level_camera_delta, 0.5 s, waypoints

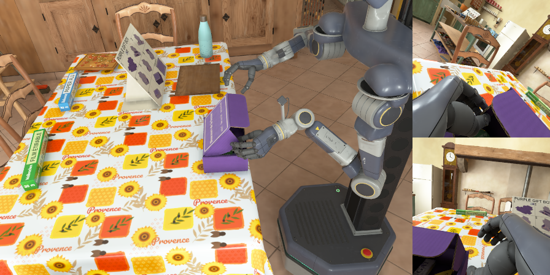R 60 651 1120, -49 69 -53, -86 -49 16, 53, tips 15 13 124, 21 81 126, 4 81 125, -12 81 122, -27 83 109. L 39 714 853, -90 30 30, 31 0 95, 1, tips 16 -38 124, 21 -55 126, 4 -53 124, -12 -57 121, -27 -52 109. Base. Camera 1593, -5 62 78, 100 8 0

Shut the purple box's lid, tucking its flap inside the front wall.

R504443401553459524501t499500500r500500500l500499500 L499503501500500499499t500497499i500504499m500501500r500500500l498500500 B500500500
